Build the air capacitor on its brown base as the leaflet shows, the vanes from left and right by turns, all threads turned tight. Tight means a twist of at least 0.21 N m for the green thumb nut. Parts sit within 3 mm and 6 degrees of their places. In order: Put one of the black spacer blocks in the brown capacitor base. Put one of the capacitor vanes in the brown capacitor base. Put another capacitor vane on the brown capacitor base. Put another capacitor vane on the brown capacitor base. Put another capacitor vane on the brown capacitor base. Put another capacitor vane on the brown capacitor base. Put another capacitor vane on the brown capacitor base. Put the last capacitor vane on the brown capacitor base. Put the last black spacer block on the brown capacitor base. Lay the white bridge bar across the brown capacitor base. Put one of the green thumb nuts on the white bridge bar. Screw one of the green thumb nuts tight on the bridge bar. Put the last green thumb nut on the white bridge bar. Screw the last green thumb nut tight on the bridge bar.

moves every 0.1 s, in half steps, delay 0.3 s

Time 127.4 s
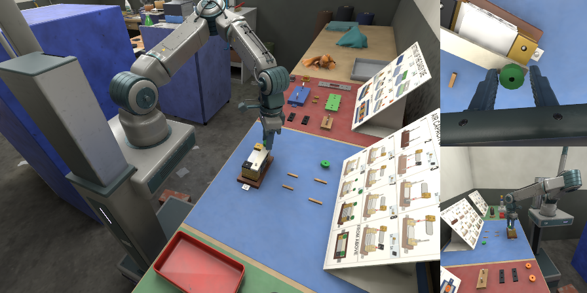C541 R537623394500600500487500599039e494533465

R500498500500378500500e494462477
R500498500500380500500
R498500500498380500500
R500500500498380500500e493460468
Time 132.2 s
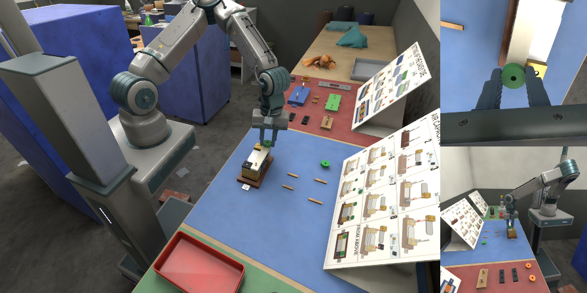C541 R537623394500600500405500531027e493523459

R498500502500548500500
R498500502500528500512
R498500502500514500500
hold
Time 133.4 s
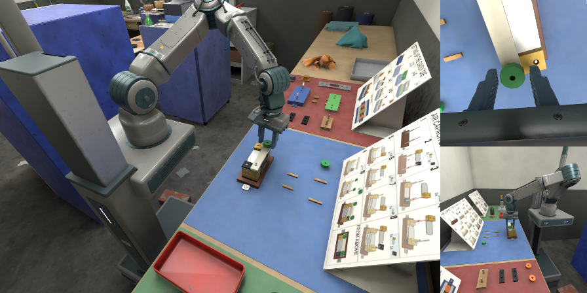C541 R537623394500600500418500558039e494528462

R500500500500384500500e495464471
R500498500500384500500
R498498500500384500500
R498500500500384502500e495464465
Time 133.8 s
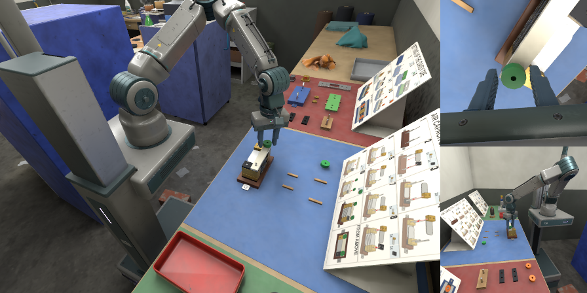C541 R537623394500600500403500475039e493520456

R500500500498384502500
R502500500498384500500e494468461
R500500500500384500500
R498500498500384500500e495470457
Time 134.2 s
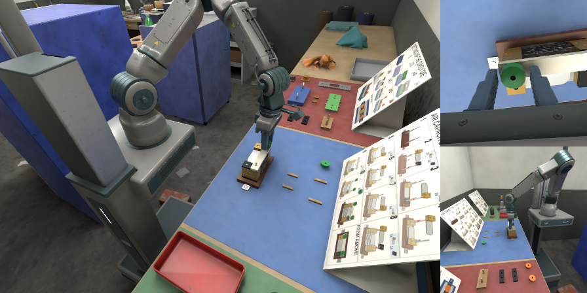C541 R537623394500600500456500410039e492512448

R500500500500382500500
R500500500498382500500
R500498500498384500500
R500498500500388502500e494480461
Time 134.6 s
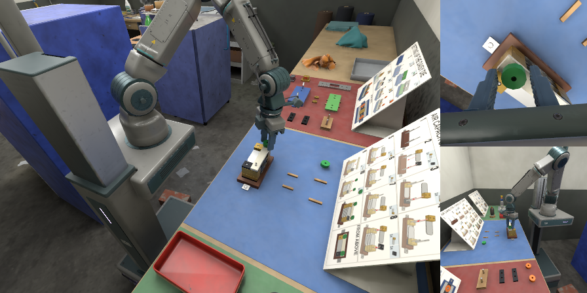C541 R537623394500600500540500408039e490505439

R500500500500406502500
R500500500500428500500
R498500500500452500500
R498500500500472500475
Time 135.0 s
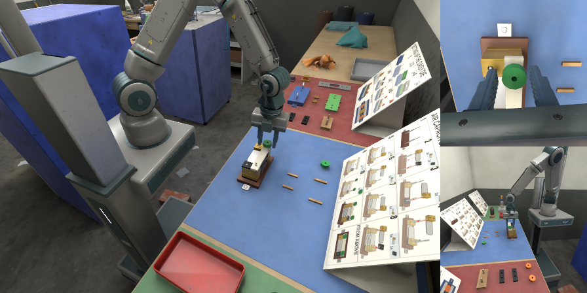C541 R537623394499600500595501468039e489499429

hold
R500500500500498500500
hold
hold
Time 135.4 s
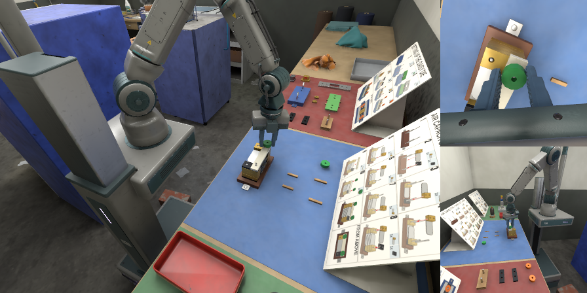C541 R537623394500600500600500499029e488497425

hold
R498500502500548500500e502508525
R498500502500598500500
R498500502500620500500
R498500502500622500500e506526550
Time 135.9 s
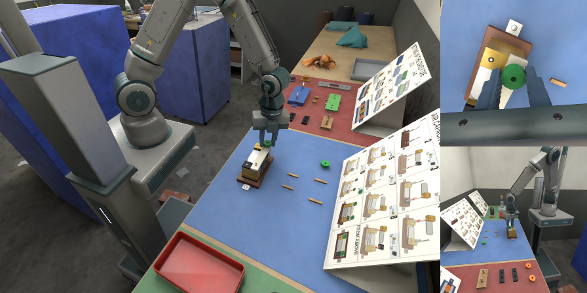C541 R537623394500600500600500496029e488497425

R498500502500622500500
R498500502500622498500e508532552
R500500502500622498500
R500500502500622500500
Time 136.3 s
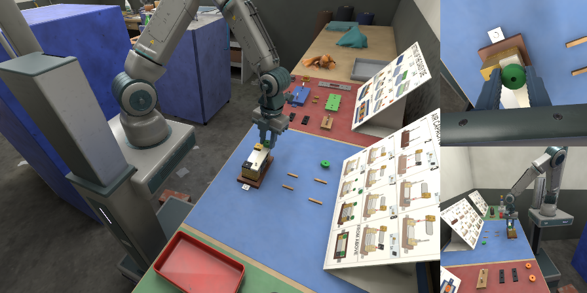C541 R537623394500600500562500421029e490501434

R500500502502622500500e507538548
R500500502502620500500
R500500502500620500500e505540543
R500500502500620500500
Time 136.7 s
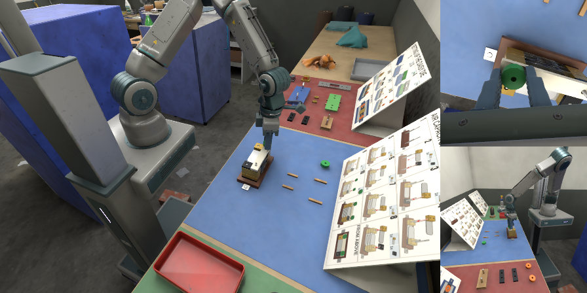C541 R537623394500600500477500403029e491508444

R500500502500620498500e506540537
R500500502500620498500
R500500502502620498500e505542533
R500500502502620498500
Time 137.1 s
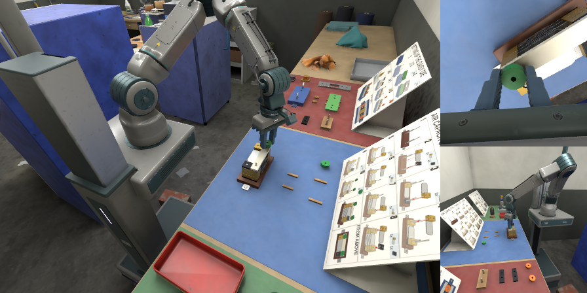C541 R537623394500600500410500456029e492516453

R500500502500620498500
R500500502500616498500e504536525
R500500502500598498500
R500498502500576498500
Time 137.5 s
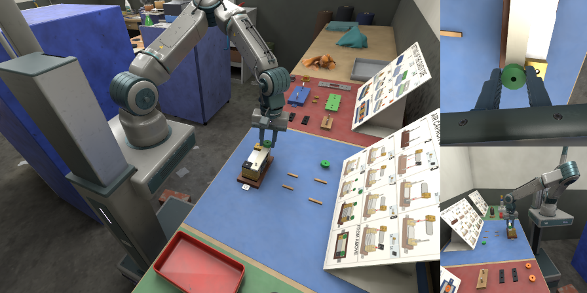C541 R537623394500600500409500542029e494525460

R500498502500550498500
R500498502500528500510e499512508
R500498502500512500500
hold
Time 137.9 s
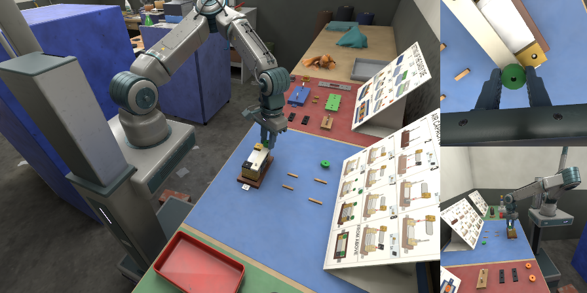C541 R537623394500600500454500589029e495531464

hold
R500502498500492500500
R500502500500452500500
R500500500500410500500e496472485
